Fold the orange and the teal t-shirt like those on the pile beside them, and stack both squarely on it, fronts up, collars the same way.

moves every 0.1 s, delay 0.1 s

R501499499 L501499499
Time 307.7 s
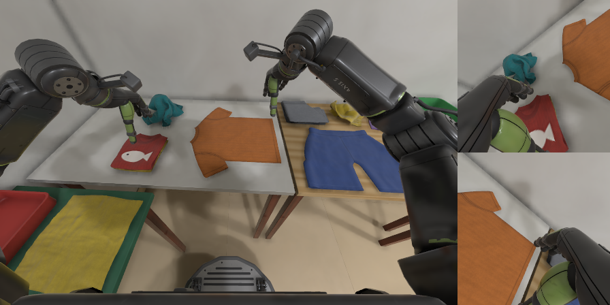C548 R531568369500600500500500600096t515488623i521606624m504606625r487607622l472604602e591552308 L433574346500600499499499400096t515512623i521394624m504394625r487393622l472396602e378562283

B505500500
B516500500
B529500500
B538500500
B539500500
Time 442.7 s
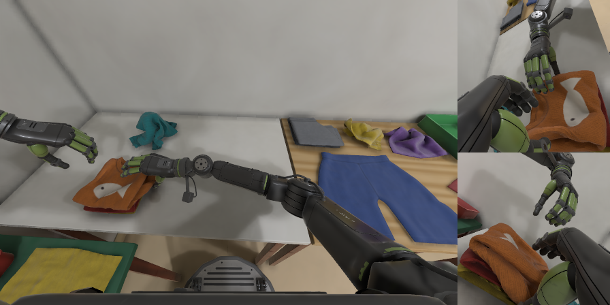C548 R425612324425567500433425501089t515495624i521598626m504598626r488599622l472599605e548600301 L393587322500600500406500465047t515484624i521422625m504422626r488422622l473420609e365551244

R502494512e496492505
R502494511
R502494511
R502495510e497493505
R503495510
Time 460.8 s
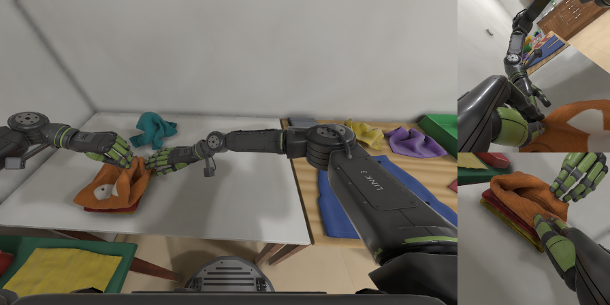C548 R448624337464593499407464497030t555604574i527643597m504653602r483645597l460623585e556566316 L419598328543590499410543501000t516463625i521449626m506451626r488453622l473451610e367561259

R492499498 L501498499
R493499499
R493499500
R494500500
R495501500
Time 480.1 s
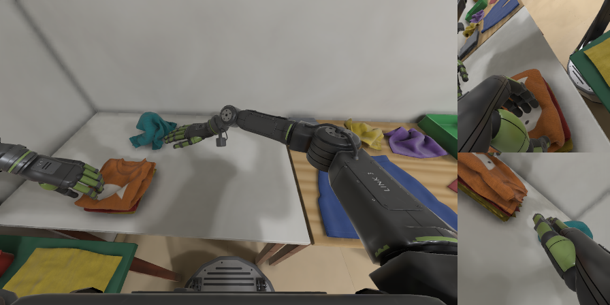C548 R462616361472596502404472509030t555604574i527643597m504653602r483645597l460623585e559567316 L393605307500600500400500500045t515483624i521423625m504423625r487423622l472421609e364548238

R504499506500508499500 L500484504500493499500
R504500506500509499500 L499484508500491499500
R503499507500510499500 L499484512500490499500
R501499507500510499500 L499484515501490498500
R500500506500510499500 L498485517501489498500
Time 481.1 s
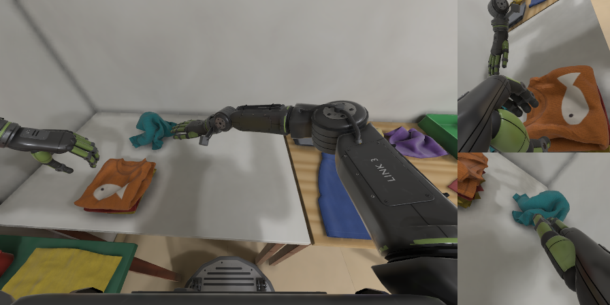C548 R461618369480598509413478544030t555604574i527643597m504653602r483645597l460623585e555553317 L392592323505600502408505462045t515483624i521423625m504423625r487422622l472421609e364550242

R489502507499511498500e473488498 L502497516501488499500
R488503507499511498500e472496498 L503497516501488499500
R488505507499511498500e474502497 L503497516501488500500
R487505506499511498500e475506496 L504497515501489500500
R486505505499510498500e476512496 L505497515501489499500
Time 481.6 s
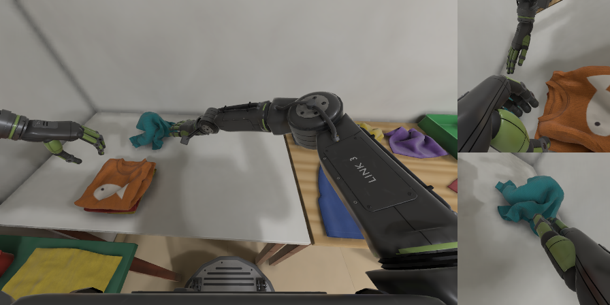C548 R455620374486599510424483562030t555604574i527643597m504653602r483645597l460623585e542548317 L393591332506600504419507442045t515483624i521423625m504423625r487422622l472421609e365551245

R486508506499509498500e476520495 L505498514501489499500e501501503
R487510507499508498500e476525494 L505498514501490500500e500500505
R488512505499506498500e476524491 L505499513501491500500
R490514503499505499500e476524491 L505498512501491499500
R495514501499504499500e484521491 L505498511501491499500
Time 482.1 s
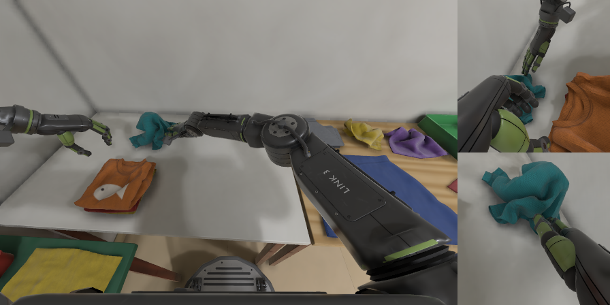C548 R447626377492599509433488573030t555604574i527643597m504653602r483645597l460623585e529558313 L395591341506600506432509427045t515483624i521423625m504423625r487422622l472421609e365553248

R500514499e491518494 L506498511501492500500
R502513499e495517495 L506498510501492500500
R502512499e495516495 L505498508501493500500
R501508499 L503498504
hold
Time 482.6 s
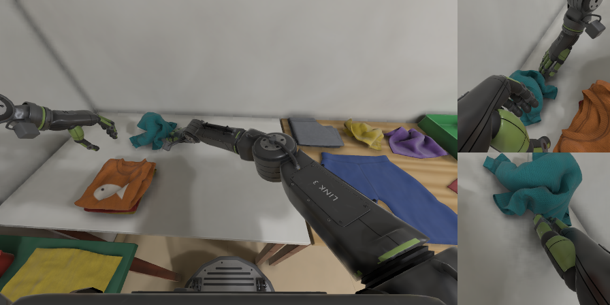C548 R446634378492599509435488575031t555604574i527643597m505656600r483645597l460623585e525568310 L397591346506600508443510419045t515483624i521423625m504423625r487422622l472421609e365554251

Rm500497503
hold
Rm500496504
Rm500496505
R504500497m500495505
R509500496m500495506
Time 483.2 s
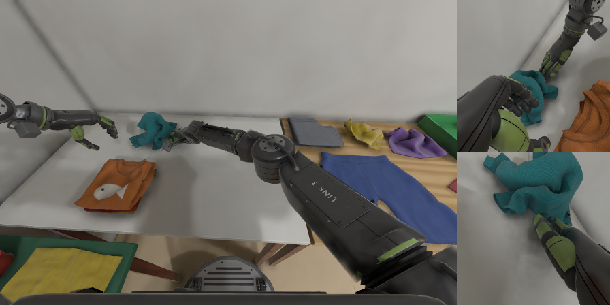C548 R446634378492599510435487575031t555604574i527643597m505655599r483645597l460623585e524569310 L397591347506599508443510419045t515483624i521423625m504423625r487422622l472421609e365554252

R514500496m499494506e516502506
R517500496e520505506
R518500495498500499500m499494506e520506505
R519500495m499495506e520506504
R520501495m499495507e521507503
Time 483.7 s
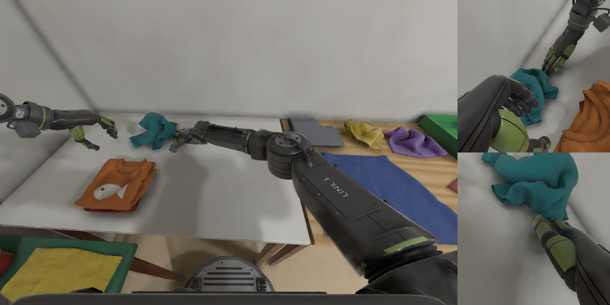C548 R452634377492599510435487575030t555604574i527643597m505654600r483645597l460623585e534569313 L397590347506599508443510419045t515483624i521423625m504423625r487422622l472421609e365554252

R521501494m499494507e522509502
R521501493498501499500e522510501
R521500493m499493507e522508500
R521501493498501498500
R520501493
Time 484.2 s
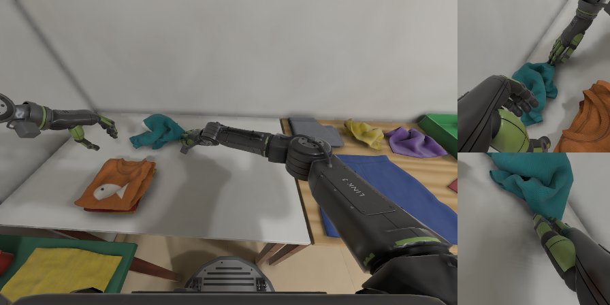C548 R462633374492599510435487575030t555604574i527643597m505654601r483645597l460623585e548574314 L397590347506599508443510419045t515483624i521423625m504423625r487422622l472421609e365554252

R518501492498501499500
R517501492
R516501492498501499500
R514501493m498494507
R510501494
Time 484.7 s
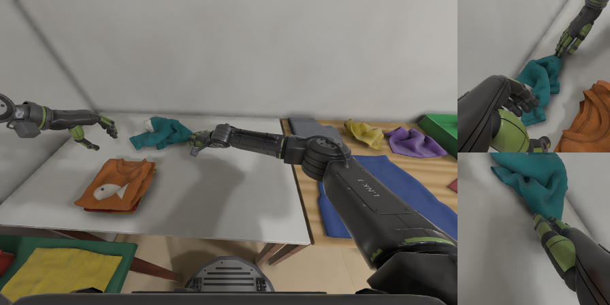C548 R471633371493599509436488576030t555604574i527643597m505653602r483645597l460623585e558574314 L397590347506599508443510419045t515483624i521423625m504423625r487422622l472421609e365554252

hold
R503502498
Rm500494506
hold
hold
L507501504499496500500
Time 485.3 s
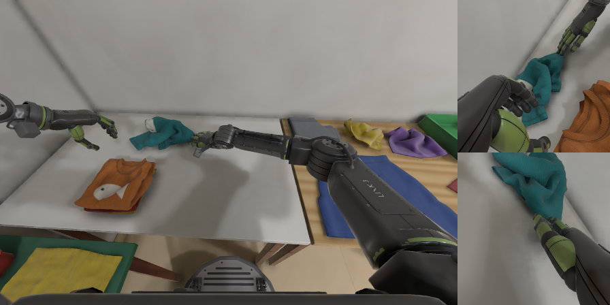C548 R473633370492599509436488576030t555604574i527643597m504653602r483645597l460623585e560575314 L397590347506599508443510419045t515483624i521423625m504423625r487422622l472421609e365554252

L513502508498493500500
L517503509498492501500
L518504510498490501500
L518506511497489501500
Rm500494506 L518507511497489501500
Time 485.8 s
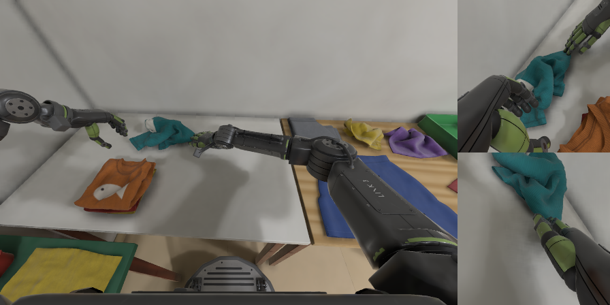C548 R473633370492599509436488576030t555604574i527643597m504653602r483645597l460623585e560575314 L404593352504600505456506411045t515483624i521423625m504423625r487422622l472421609e366556257

L519509511497488502500e505502518
L519510511497487502500
L519510511497487501500
L518511510497487501500
L517512509497486501500
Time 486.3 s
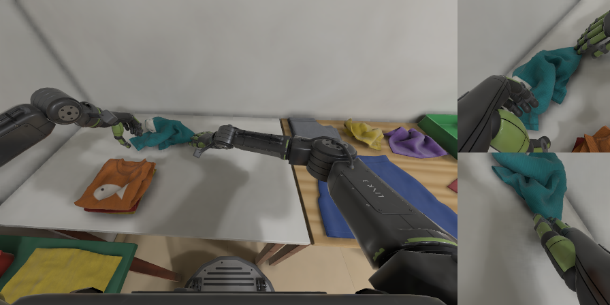C548 R473633370493599509436488576030t555604574i527643597m504653602r483645597l460623585e560575314 L413599358501600499478499402045t515483624i521423625m504423625r487422622l472421609e370558268

L517514508496486501500
L517516507495487500500
L516517507496487500500
L514517506496487500500
L512518505496487500500
